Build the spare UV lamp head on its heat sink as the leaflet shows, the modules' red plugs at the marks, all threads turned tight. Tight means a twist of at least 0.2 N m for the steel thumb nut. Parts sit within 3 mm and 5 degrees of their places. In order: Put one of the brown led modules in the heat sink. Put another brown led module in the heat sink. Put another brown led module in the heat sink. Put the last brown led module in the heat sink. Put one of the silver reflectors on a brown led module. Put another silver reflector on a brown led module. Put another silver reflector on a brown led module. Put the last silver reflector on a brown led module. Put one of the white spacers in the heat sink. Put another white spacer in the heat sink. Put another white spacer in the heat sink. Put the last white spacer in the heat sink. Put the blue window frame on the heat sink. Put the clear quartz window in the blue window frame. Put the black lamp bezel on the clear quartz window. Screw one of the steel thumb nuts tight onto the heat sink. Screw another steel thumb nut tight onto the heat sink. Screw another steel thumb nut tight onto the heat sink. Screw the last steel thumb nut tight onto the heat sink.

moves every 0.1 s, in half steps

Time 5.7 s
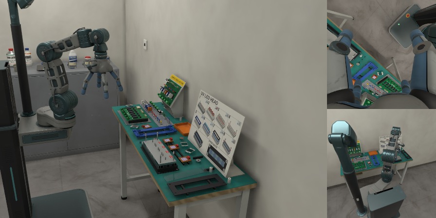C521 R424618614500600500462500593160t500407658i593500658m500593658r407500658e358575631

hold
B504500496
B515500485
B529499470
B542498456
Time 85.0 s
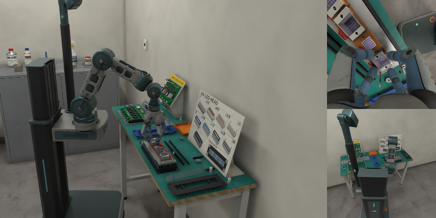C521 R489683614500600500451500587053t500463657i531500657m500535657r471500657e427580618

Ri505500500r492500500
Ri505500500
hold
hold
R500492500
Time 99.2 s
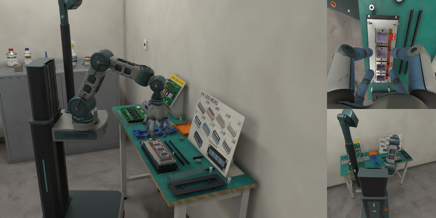C521 R493670602500600500592500462060t500460658i540500657m500540658r460500657e426581614

R490488515
R472490538494500497500t500513500i488500500m500487500r512500500
R459496557487502496500t500512500i488500500m500487500r512500500
R449498573483504494500t500505500i490500500m500494500r510500500
R447500577479504493500t500506500i495500500m500494500r505500500
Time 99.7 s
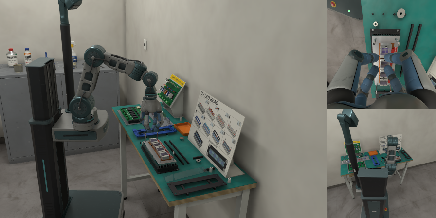C521 R484668615504599490592493461025t500478658i522500658m500522658r479500658e417577620

R445504575477504491500t500502499i498500499m500497499r502500499
R448508571481504492500t500506498i494500497m500491497r506500497
R458514555487504496500t500502499i497500499m500496498r503500499
R473518540494502499500t500504499i493500498m500493497r507500498
R486514520t500505498i491500496m500492496r509500496
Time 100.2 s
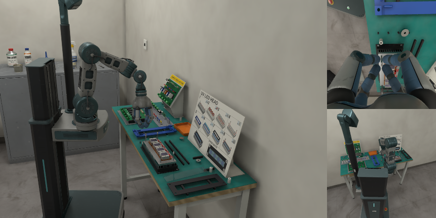C521 R474671630509597477590482460011t500484656i515500655m500514655r485500655e409574624

Rt500498501i502500502m500504502r498500502
hold
Rr494500503
R500500502
R500514502
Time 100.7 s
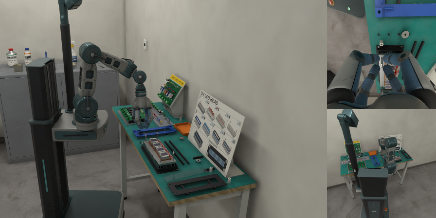C521 R474672630508597478590483460018t500481657i518500658m500518657r481500657e409574625

R500540500e514510512
R500572498
R498598498
R500598500
R500574500
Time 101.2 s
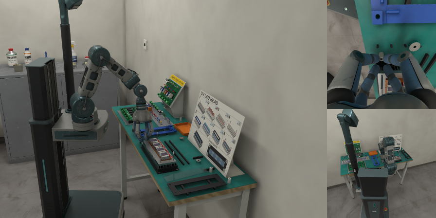C521 R474692630508597477590483460018t500481657i518500658m500519657r481500658e419578629

R498542500
R498518500
hold
hold
hold
Rt500504500i495500500m500495500r505500500
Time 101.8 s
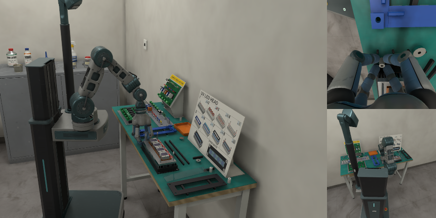C521 R474696630508597478590483460018t500481657i518500658m500519657r481500658e422580631

hold
Rt500505500i494500500m500495500r505500500
Rt500505500i494500500m500495500r505500500
Rt500501500i498500499m500498499r502500499
Rt500502498i494500496m500494496r506500496
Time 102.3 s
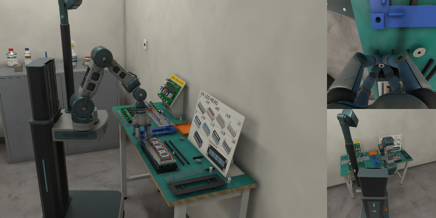C521 R474696630508597478590483460010t500486658i514500659m500515659r485500659e422580630

R500498500m500494496r506500496
R502484500r505500497
R502462500500498500500m500496498
R500434500500484502500
R500414498503466506500
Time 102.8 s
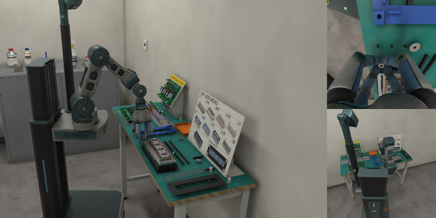C521 R474688630509597478592483464009t500485657i514500657m500514657r486500657e417577628

R501412494507444507500
R504418487507428509500
R507428475507420507500
R514442464507424505500
R517474458504446503500
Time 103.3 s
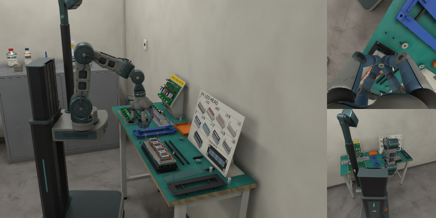C521 R475668625513599492597489523009t500485657i514500657m500514657r486500657e402574621

R517504460502470502500
R511514476500488500500
R503506490
hold
hold
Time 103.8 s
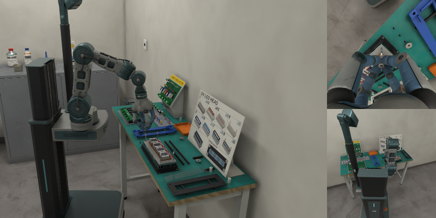C521 R478669620513599494593490536009t500485657i514500657m500514657r486500657e404574620

hold
R500514502
R500528502
R500530500
R498522500
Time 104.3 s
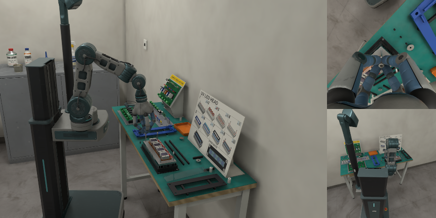C521 R478674620513599494593490536009t500485657i514500657m500514657r486500657e406574620

R498512500
hold
hold
hold
R500522500
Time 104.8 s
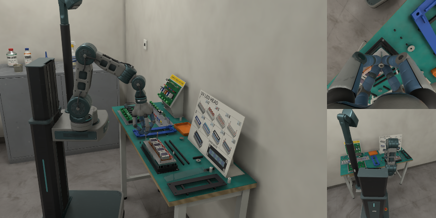C521 R478675620514599494593489536009t500486657i514500657m500514657r486500657e406575620

R500542500
R500550500
R500544500
R500526500
hold
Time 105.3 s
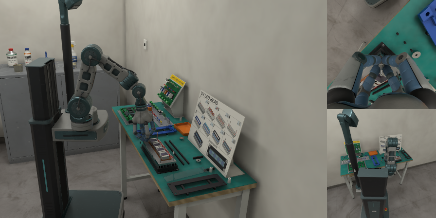C521 R478685620513599494593490536009t500486657i514500657m500514657r486500657e412576621

hold
R500500500i496500499m500497499r503500499
Rt500501500i499500500m500499500r501500500
Rt500499500i501500500m500501500r499500500
Rt500497500i503500500m500503500r497500500
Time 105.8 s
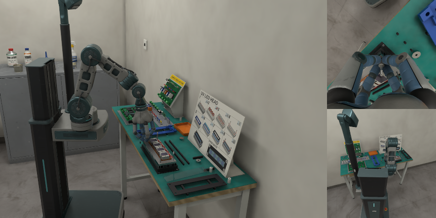C521 R478685620513599494593490536011t500485657i515500658m500515658r485500658e412576621

Rt500496500i503500500m500503500r497500500
hold
Ri503500500m500503500r498500500
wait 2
Rr499500500
R500498500
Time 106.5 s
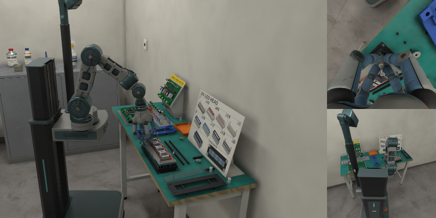C521 R478685620513599494593490536019t500481657i519500658m500519658r481500658e412576621

R500486500
R500468500
R500440504
R508422513
R524434547500494502500
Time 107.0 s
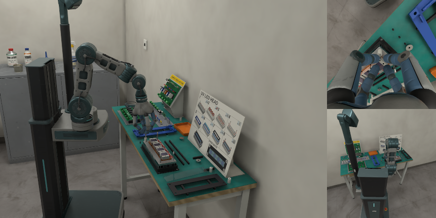C521 R479672622514599494593489536019t500481657i519500658m500519658r481500658e406574620

R542460581502488504500
R553482600504480503500
R553492600506474501500e557512523
R550498597508470501500e559516525
R550500595508466501500e560516527
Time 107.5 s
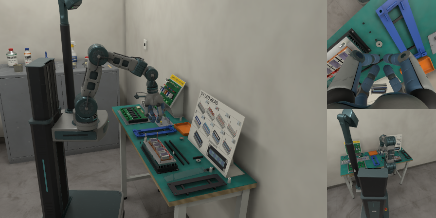C521 R492668647512599502583489555019t500481657i519500658m500519658r481500658e419576626

R550502595508462501500
R548502593510460499500
R547500591512460497500
R547500589512460497500
R547500591512460497500
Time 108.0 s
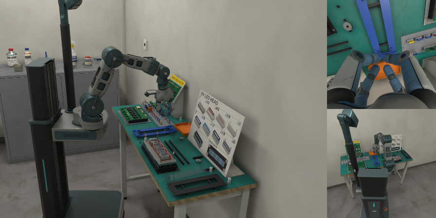C521 R505668672510599514558483580019t500481657i519500658m500519658r481500658e435580634

R547500591511462495500
R547500591511464495500
R550500593511464495500
R552500594509468493500
R552502596509472493500
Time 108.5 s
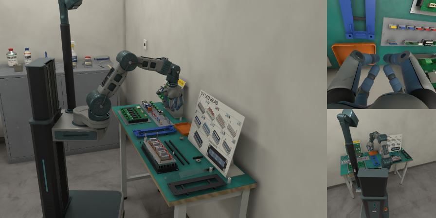C521 R519668697508596525529474592019t500481657i519500658m500519658r481500658e452587644

R550504599507478495500e563538555
R548508595505484495500e559542557
R537514574505490495500
R524518547
R513512521
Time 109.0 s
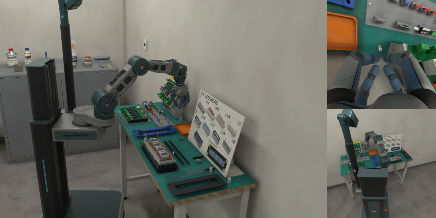C521 R528671716507595530518469593019t500481657i519500658m500519658r481500658e465596657

R505504505
hold
hold
R500500500
R500510504
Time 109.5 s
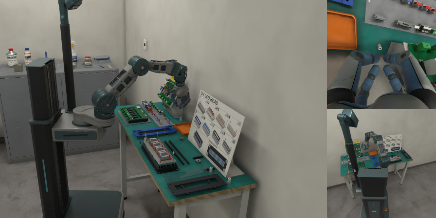C521 R529672716508595530518469593019t500481657i519500658m500519658r481500658e466596657

R501528510
R504550516
R505570522
R507574521
R504564518
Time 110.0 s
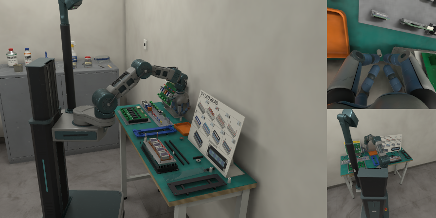C521 R530687720507595530518469593019t500481657i519500658m500519658r481500658e469601662

R503548510
R500536504
R500528500
R500524500
R500516500
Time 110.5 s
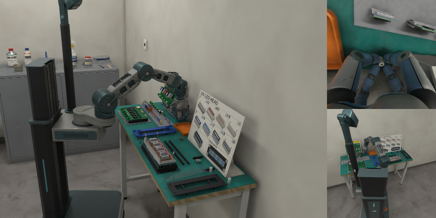C521 R530695721508595530518469593019t500481657i519500658m500519658r481500658e471605664

hold
hold
hold
Rt500504501i494500500m500495500r505500500
hold
Rt500505500i494500500m500495500r505500500
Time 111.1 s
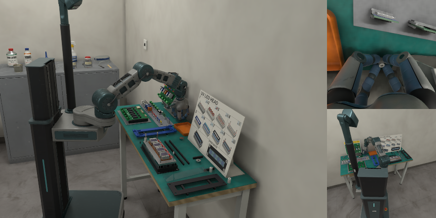C521 R530696721508595530518469593014t500484658i516500658m500516658r484500658e471606664

Rt500506500i494500500m500494500r506500500
Rt500503498i495500497m500496498r504500498
Rt500504497i494500496m500494496r506500496
R500494500
R500478500t500503498m500495497r505500497
